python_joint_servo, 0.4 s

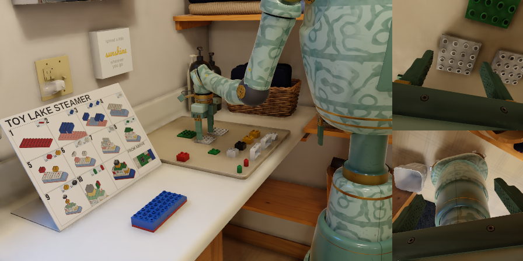R joints -1 2 -43 96 37 -114 80, 251 -35 15, 0 0 -100, 0 -100 0, 110. L joints 11 10 21 81 44 -116 70, 376 417 38, 0 0 -100, 80 -60 1, 75. Torso joints 528. Base. Camera -943 589 522, 94 -10 -34, -12 -99 -5
right.servo_j([-0.015, 0.030, -0.744, 1.673, 0.654, -1.990, 1.401])
right.gripper.move(0.110)
left.servo_j([0.198, 0.174, 0.366, 1.420, 0.775, -2.021, 1.221])
left.gripper.move(0.075)
torso.move(0.528)
base.move(0.000, 0.000, 0.000)

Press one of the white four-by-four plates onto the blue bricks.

left.servo_j([0.190, 0.184, 0.348, 1.380, 0.753, -1.950, 1.196])
